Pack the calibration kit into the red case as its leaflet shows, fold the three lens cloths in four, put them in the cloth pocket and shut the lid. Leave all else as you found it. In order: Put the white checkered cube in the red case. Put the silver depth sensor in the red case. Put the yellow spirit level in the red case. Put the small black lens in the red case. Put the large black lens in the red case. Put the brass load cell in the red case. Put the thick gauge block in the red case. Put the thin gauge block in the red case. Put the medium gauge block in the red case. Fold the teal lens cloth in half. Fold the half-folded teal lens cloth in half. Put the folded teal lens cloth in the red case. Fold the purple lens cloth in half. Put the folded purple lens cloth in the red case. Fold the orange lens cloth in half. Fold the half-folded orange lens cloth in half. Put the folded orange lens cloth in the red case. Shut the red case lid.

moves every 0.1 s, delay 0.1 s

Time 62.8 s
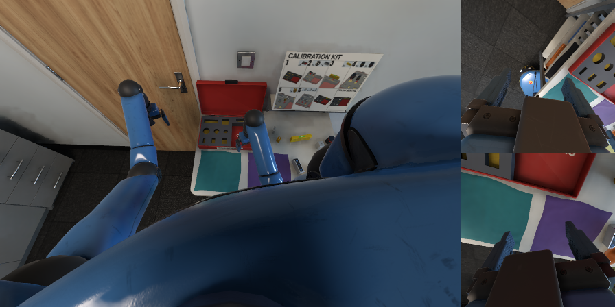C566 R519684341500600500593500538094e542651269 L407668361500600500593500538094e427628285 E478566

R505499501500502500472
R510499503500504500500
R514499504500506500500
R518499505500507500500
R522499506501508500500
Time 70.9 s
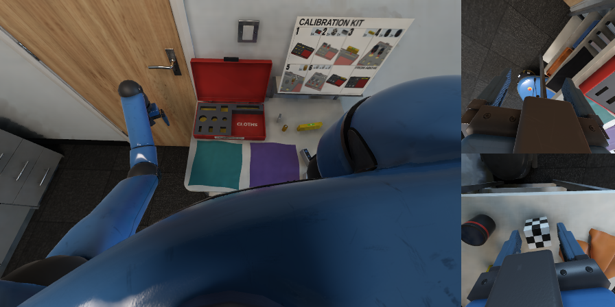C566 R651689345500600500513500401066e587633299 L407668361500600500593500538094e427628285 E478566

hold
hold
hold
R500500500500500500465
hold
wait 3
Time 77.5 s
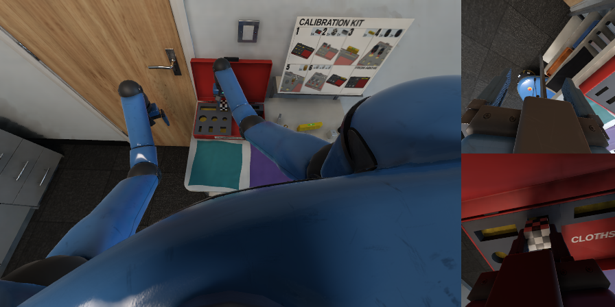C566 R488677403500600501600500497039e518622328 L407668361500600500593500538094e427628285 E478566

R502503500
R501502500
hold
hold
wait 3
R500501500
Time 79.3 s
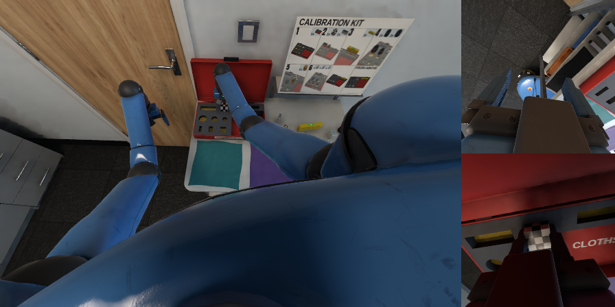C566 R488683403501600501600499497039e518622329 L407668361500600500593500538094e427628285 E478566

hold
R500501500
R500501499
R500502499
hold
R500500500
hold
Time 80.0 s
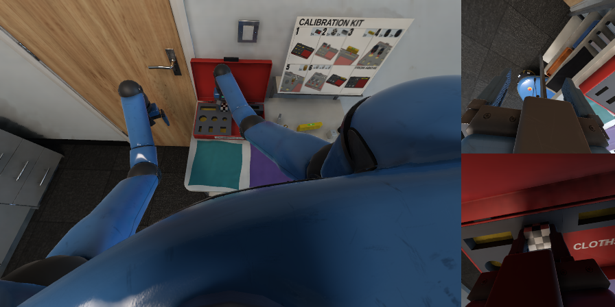C566 R488684403500600501600500497039e518622329 L407668361500600500593500538094e427628285 E478566

hold
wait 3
R500500500500500500515
hold
hold
hold
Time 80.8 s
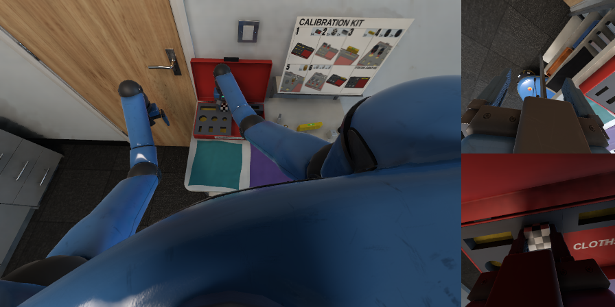C566 R488684403501600500600499497053e518622329 L407668361500600500593500538094e427628285 E478566

hold
hold
R500494499
R500488499
R500484500
R501481499
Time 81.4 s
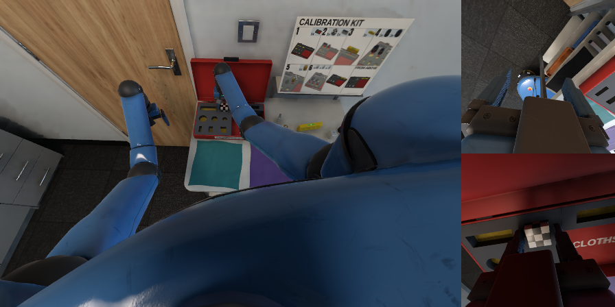C566 R488681403501600501600500497054e518622328 L407668361500600500593500538094e427628285 E478566

R504478497
R509479494
R517485490500499500500
R524492485500498500500
R530498481502498501500
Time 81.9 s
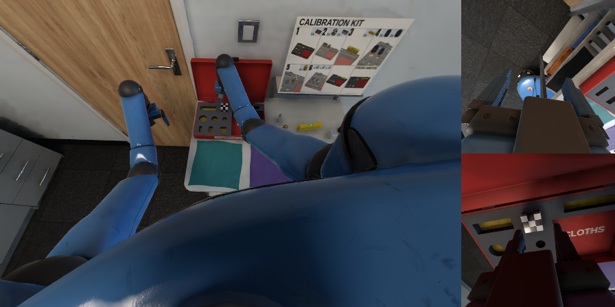C566 R494671399500600501600500498054e522628324 L407668361500600500593500538094e427628285 E478566

R533501480504498501500
R536502478505497501500
R538501477506497501500
R539502476505497500500
R540502475504497500500
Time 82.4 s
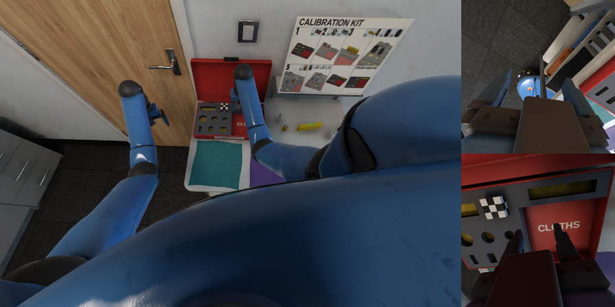C566 R513671388498599510600502503054e533641307 L407668361500600500593500538094e427628285 E478566

R540502475504497499500
R540502475503498498500
R540502474502498498500
R540503474502497498500
R539503474501497498500
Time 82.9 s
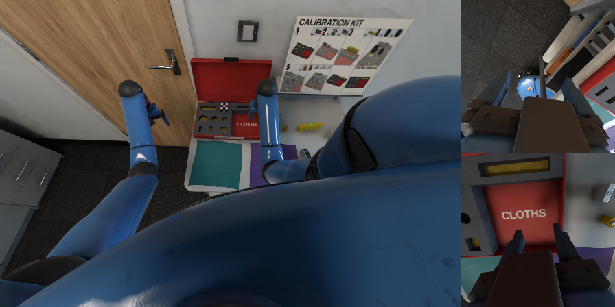C566 R535672374499599516600500509054e541648290 L407668361500600500593500538094e427628285 E478566

R539503473500497497500
R540503473500497497500
R540503473500497497500
R539503472499497496500
R539503471499497496500
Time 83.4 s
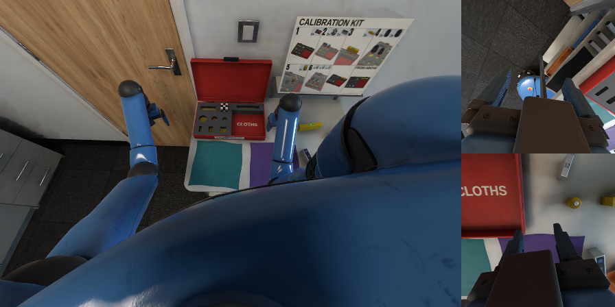C566 R557674359502598518599495515054e544651276 L407668361500600500593500538094e427628285 E478566

R538503471499497497500
R538504471498497497500
R538504472497497496500
R537504472497497497500
R535504473498497497500
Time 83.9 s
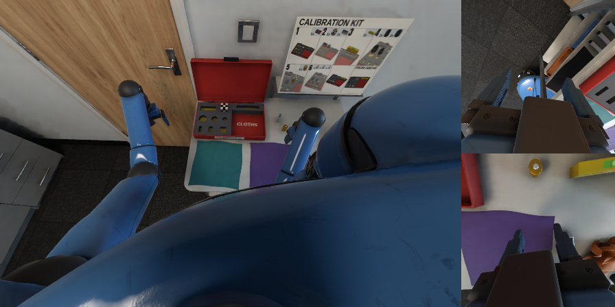C566 R578676343507599515597490521054e543651268 L407668361500600500593500538094e427628285 E478566

R533504475498497497500
R530504477497497498500
R526506480496497500500
R518513485494498502500
R510518491493500503500
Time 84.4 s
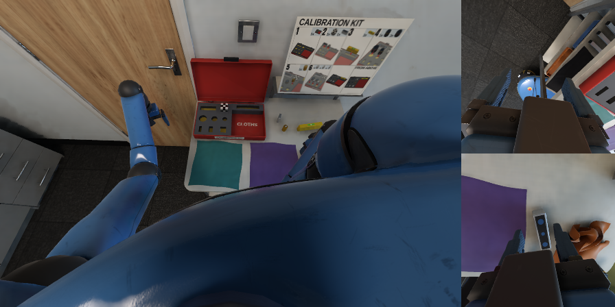C566 R594679330507599510596490528054e543651268 L407668361500600500593500538094e427628286 E478566

R504518495494501504500
R500515498495500504500
R499513499496500503500
R499511499
R500507499499500501500
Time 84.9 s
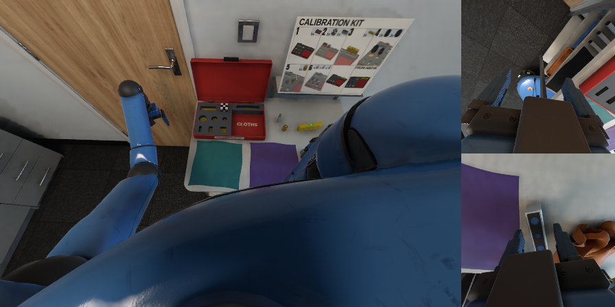C566 R595688328500600501596500528054e545651269 L407668361500600500593500538094e427628285 E478566

hold
hold
hold
R500499500500500499463
hold
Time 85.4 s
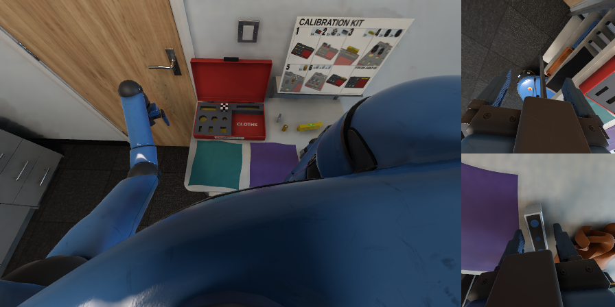C566 R595689328500600500596500528054e545651269 L407668361500600500593500538094e427628285 E478566

R499500500
hold
R500500500
hold
hold
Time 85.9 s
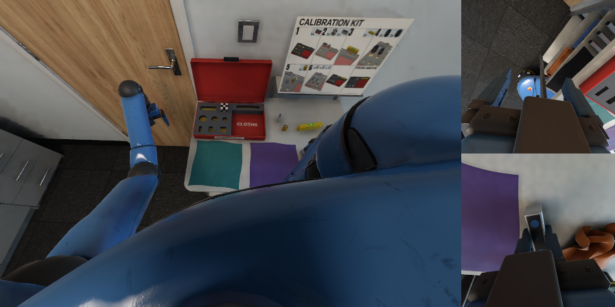C566 R595689328500600500596500528025e545651269 L407668361500600500593500538094e427628285 E478566

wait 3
R501494500501500500500
R501489500502500499500
R501487501503500498500
R500486501504500496500
R501484501505500495500
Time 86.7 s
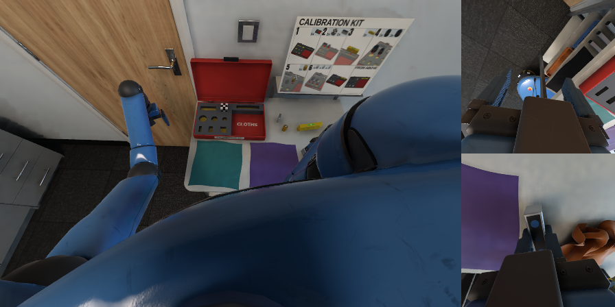C566 R596684328503600503596496528025e544651268 L407668361500600500593500538094e427628285 E478566

R501483501507500495500
R501482502508500494500
R500481503508500493500
R493477506506499495500
R484476509504497498500
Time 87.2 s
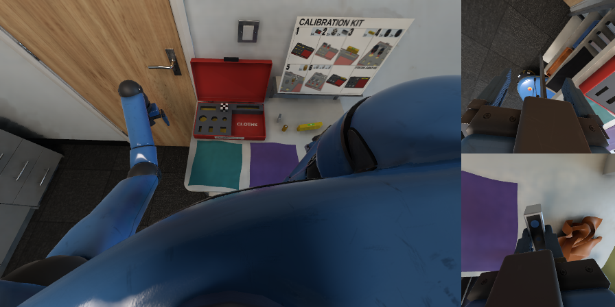C566 R595674329514598517595482526025e541651264 L407668361500600500593500538094e427628285 E478566

R474484513502494500500
R465493517501491501500
R459498520501489502500
R456499521501489502500
R455500522501489502500
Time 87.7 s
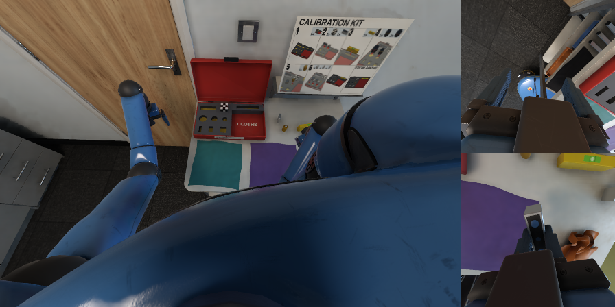C566 R580669337512597521591481538025e541651263 L407668361500600500593500538094e427628285 E478566

R455500522501489503500
R455500522501490503500
R455500522501490502500
R455500523500489502500
R455499523500489502500
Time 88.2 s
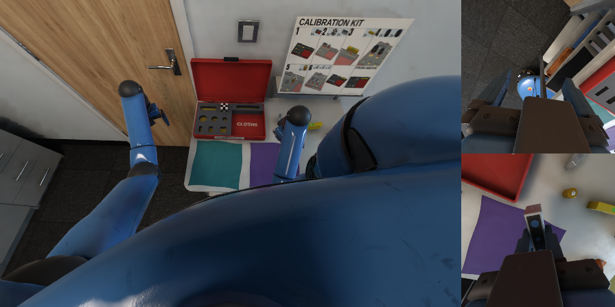C566 R553669350504597524581483556025e543651268 L407668361500600500593500538094e427628285 E478566

R456499523500490502500
R456500523500490502500
R456500524499489501500
R457499525499488501500
R457499525499487500500
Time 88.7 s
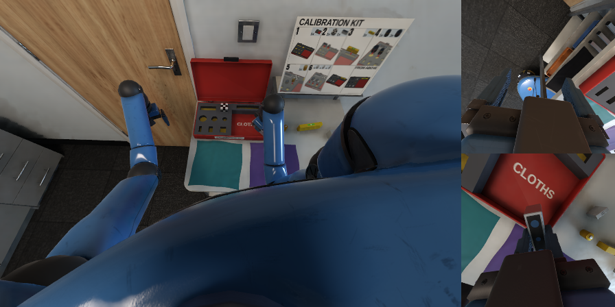C566 R529669363497597523568485572025e540650282 L407668361500600500593500538094e427628285 E478566

R457499525498487499500
R458499525498487499500
R458499526498487499500
R459499526497486498500
R460499526495486498500
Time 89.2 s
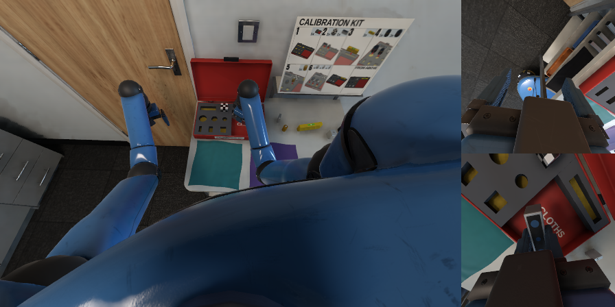C566 R505668377494598518548487587025e531644300 L407668361500600500593500538094e427628285 E478566

R460499526494487497500
R461499525494488497500
R463499524493488497500
R465499523493488497500
R468498521496489497500
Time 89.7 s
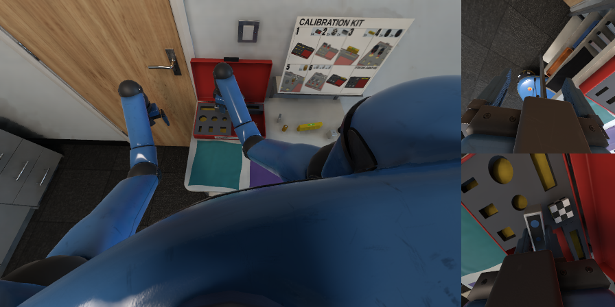C566 R484669391498600504525497597025e517629321 L407668361500600500593500538094e427628285 E478566

R470498520498490499500
R473499519499491500500
R476499517500491500500
R482502513501493500500
R487506510501495500500
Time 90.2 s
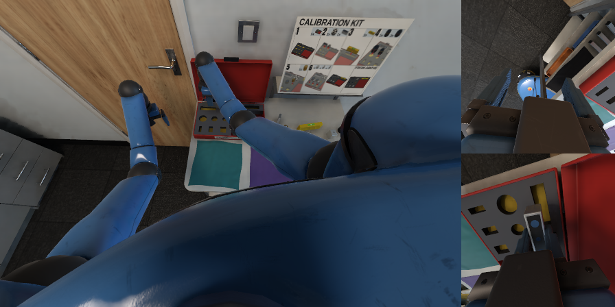C566 R469669401500600500507500600025e507613332 L407668361500600500593500538094e427628285 E478566

R491511507
R495514504
R498514501
R500512500
R500506500
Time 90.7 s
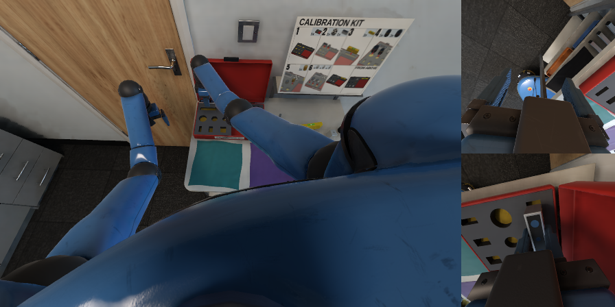C566 R465676403500600500504500600025e504608334 L407668361500600500593500538094e427628285 E478566

hold
R500499500
hold
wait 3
R500501499
R499502499
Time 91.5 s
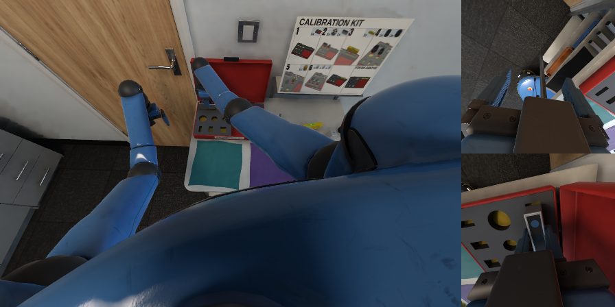C566 R465677403500600500504500600025e504607334 L407668361500600500593500538094e427628285 E478566

R499503499
R500502500
R500502500
R500502500
R500502500
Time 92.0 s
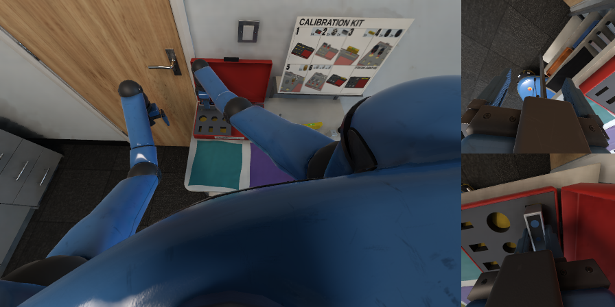C566 R465679403500600500504500600025e504607335 L407668361500600500593500538094e427628285 E478566

R501503500
R501504500
R500505499
R500504499
R500504500
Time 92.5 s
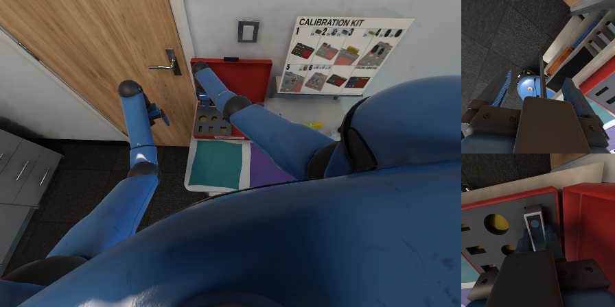C566 R465682403500600500504500600025e504606335 L407668361500600500593500538094e427628285 E478566

R500503500
R500502500
R500501500
R500501500
R500501500
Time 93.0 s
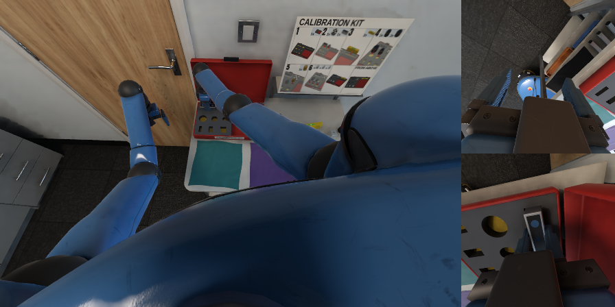C566 R465683403500600500504500600025e503604336 L407668361500600500593500538094e427628285 E478566

R500501500
R500502499
hold
hold
R500500500
hold
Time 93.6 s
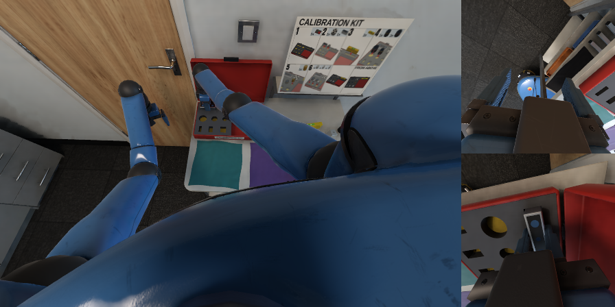C566 R465683404500600501504499600025e503603336 L407668361500600500593500538094e427628285 E478566

hold
hold
R500499500
hold
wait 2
R500500500500500500519
